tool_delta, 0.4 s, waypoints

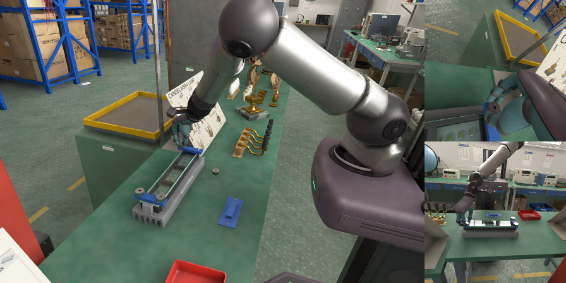R -93 463 800, -1 100 -1, -62 1 79, 16, tips 16 31 124, 24 60 125, 7 65 125, -10 43 56, -22 42 51. Base. Camera 1376, 2 49 87, 100 -4 0

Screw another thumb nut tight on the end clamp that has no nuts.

R497500500499499528484t503509497i499496499m499492497r500499500l500500500 B500500500
